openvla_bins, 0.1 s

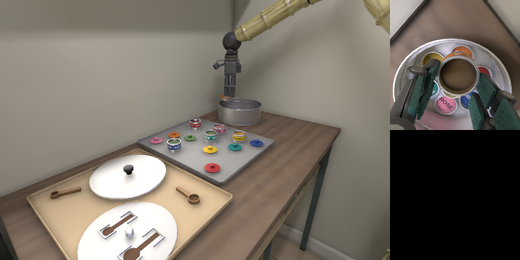R 173 -192 1109, 2 92 39, 21 -38 90, 51. Base. Camera 408, -1 -92 -40

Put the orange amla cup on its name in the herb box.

129 130 130 128 128 128 93 128 128 128
